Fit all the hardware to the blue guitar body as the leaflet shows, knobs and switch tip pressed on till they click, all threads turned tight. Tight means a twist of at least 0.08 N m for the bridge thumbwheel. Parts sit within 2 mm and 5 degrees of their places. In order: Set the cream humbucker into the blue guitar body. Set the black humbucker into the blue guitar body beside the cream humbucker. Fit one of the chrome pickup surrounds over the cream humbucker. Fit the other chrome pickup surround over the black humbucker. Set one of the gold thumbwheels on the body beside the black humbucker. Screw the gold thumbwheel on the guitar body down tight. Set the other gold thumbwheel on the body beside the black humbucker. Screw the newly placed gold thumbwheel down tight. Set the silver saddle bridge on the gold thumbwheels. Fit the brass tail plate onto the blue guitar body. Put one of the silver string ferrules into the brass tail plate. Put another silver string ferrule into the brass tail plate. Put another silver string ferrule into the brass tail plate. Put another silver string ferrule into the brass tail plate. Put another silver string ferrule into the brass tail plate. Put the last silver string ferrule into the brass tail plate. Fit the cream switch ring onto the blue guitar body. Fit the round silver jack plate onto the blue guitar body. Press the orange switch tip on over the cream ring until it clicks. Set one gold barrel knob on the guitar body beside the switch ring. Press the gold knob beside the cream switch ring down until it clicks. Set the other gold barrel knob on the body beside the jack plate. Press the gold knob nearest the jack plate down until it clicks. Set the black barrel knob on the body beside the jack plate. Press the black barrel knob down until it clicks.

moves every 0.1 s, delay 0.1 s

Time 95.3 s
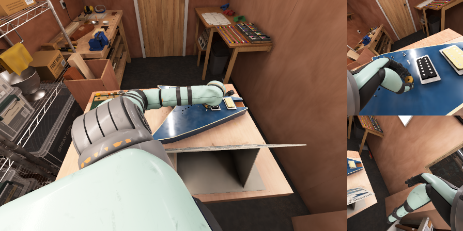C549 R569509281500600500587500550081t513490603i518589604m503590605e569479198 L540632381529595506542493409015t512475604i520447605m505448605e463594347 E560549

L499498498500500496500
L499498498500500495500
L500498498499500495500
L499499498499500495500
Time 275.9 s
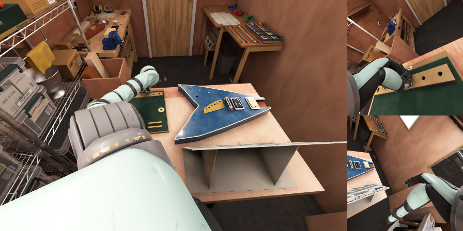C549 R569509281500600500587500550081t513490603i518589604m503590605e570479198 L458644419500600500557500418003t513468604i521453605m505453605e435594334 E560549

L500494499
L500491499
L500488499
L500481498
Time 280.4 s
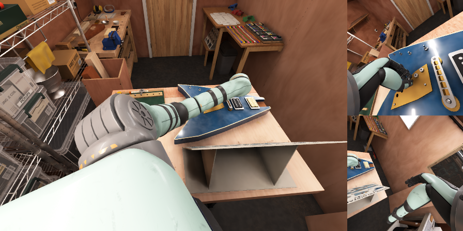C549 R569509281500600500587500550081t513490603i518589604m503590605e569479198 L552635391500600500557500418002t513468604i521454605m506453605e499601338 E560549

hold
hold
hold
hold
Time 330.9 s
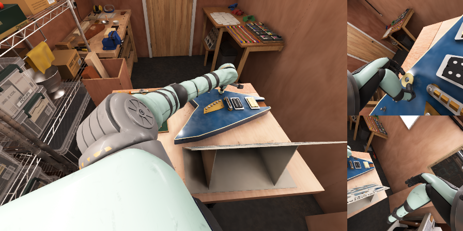C549 R568509281500600500587500550081t513490603i518589604m503590605e569479198 L564637415497600503473502404017t514481591i514442591m505462553e498588347 E560549

L499503498
L500503498
L500502499
L499502499
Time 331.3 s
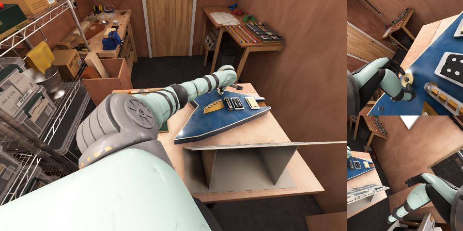C549 R568509281500600500587500550081t513490603i518589604m503590605e569479198 L564639415497600503474502404017t514481591i514442591m505462553e499588347 E560549

L499502498
L499503498
L500503498
L500501499t500497498i501504499
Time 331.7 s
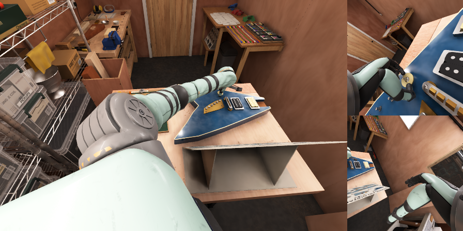C549 R568509281500600500587500550081t513490603i518589604m503590605e569479198 L564641415497600503474502404017t514481591i514442591m505462553e500589347 E560549

hold
hold
L500500499
hold
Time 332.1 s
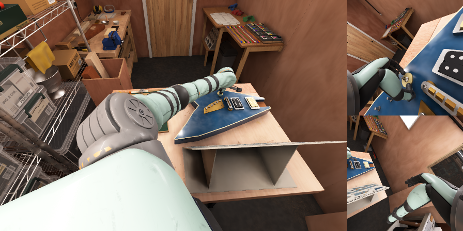C549 R569509281500600500587500550081t513490603i518589604m503590605e569479199 L564642415497600503473502404017t514481591i515442591m505462553e500588347 E560549

L500498499
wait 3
Lt500498499i500503499
Lt500499500i500501500
Lt500501500i500499500
Lt500502500i500498500
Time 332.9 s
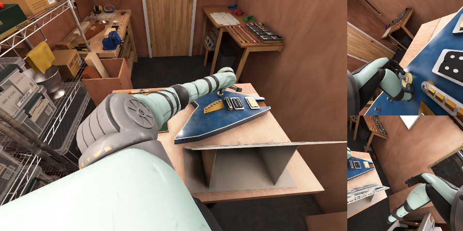C549 R569509281500600500587500550081t513490603i518589604m503590605e569479198 L564641415497600503473502404017t514481591i515442592m505462553e500588347 E560549

Lt500503500i500497500
Lt500504500i500497500
Lt499506500i499494500m500501503
Lt499504500m500500505
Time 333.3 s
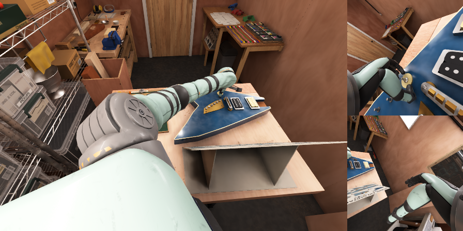C549 R568509281500600500587500550081t513490603i518589604m503590605e569479198 L564642415497600503473502404023t514486591i514438592m505462554e500588346 E560549

Lm500500505
Lm500500505
Lm500501504
L499495498m500501504
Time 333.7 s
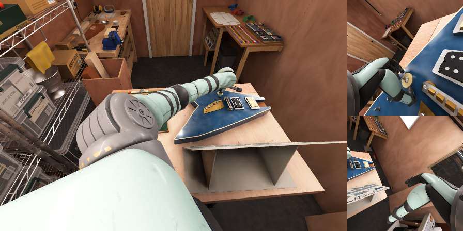C549 R568508281500600500587500550081t513490603i518589604m503590605e569479198 L564642415497600503473502404027t513488591i514434592m505463560e500588346 E560549

L499491498
L499487498
L500483498
L500481498
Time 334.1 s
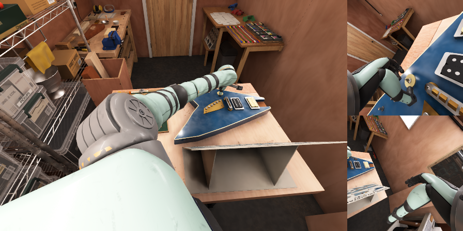C549 R568509281500600500587500550081t513490603i518589604m503590605e569479198 L564637415497600503473502404027t513488591i514434592m505464562e498588347 E560549

L500483498
L499490499
hold
hold
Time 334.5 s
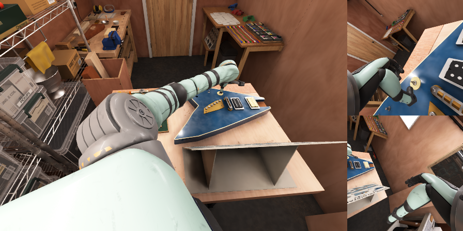C549 R569509281500600500587500550081t513490603i518589604m503590605e569479198 L564633415497600503473502404027t513488591i514434592m505464562e498587348 E560549

hold
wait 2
L499498497
hold
hold
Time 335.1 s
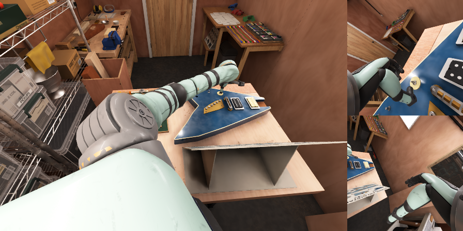C549 R569509281500600500587500550081t513490603i518589604m503590605e569479198 L564633414497600503473502404027t513488591i514434592m505464562e497587348 E560549

hold
Lt501501502i499498503m500500502
Lt501505509i500492510m499498515
Lt502513512i502483512m499485532
Lt500520510i506481509m500457539
Lt501517505i506487503m501454528
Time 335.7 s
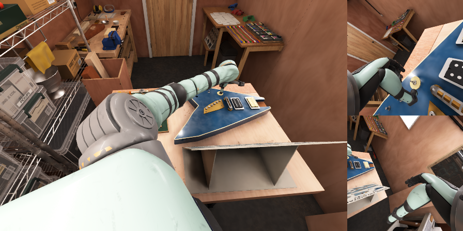C549 R568509281500600500587500550081t513490603i518589604m503590605e569479198 L564633414497600503473502404054t514500603i515417604m504450595e497587348 E560549

Lt499510501i505497501m501464511
Lt499504499i502499499m501480500
hold
hold
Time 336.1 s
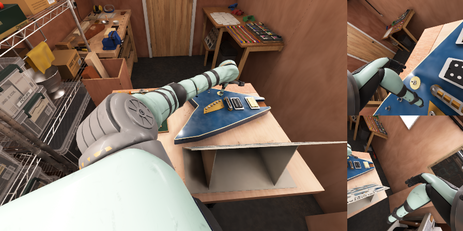C549 R569509281500600500587500550081t513490603i518589604m503590605e569479198 L564633414497600503473502404081t513510603i520414605m505412605e497587348 E560549

hold
L487488499500495500500t499496501i500499500m500502500
L473480500500490500500t499488501i500505500m500508500
L463484500499486499500t500484501i500510500m500513500
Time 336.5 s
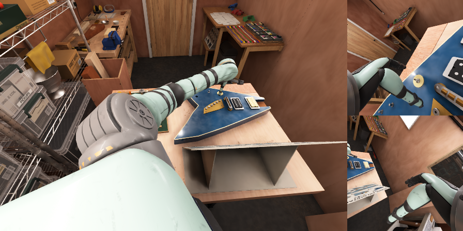C549 R568509281500600500587500550081t513490603i518589604m503590605e568479198 L558629415497600503481502402080t513506604i519415606m505413605e492588349 E560549

L456492501499483500500t500486500i501510499m500513500
L454496501500482500500t500488500i501510499m500513500
L454497501500482500500t500494500i500511500m500512500
L454497501500482500500t500494500i500506500m500505500e474505499
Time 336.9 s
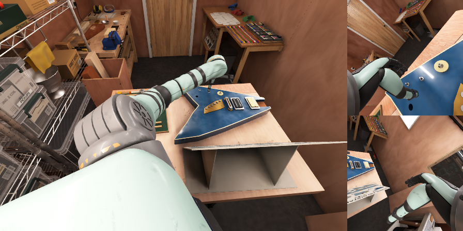C549 R569508281500600500587500550081t513490603i518589604m503590605e569479198 L540627416498600501507502400049t513491604i520429605m505430605e481592349 E560549

L454498502500482500500i500505500m500505500
L453498501500482500500t500489499i500504500m500504500
L453497501499482500500t500499500i500502500m500502500
L453497501499482501500t501489498i499506499m500506499
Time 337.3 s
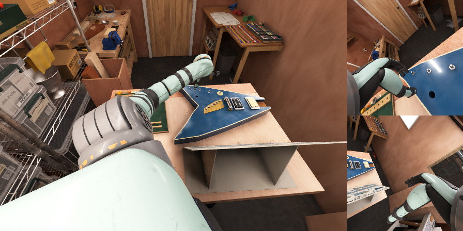C549 R569509281500600500587500550081t513490603i518589604m503590605e569479198 L519627417498600500533501406036t513483604i520435605m505435605e470595347 E560549

L454498501500482501500t500504500i500499500m500499500
L454499501500482500500
L454499501500482500500m500497501e482501496
L454499501500482501500e483500497
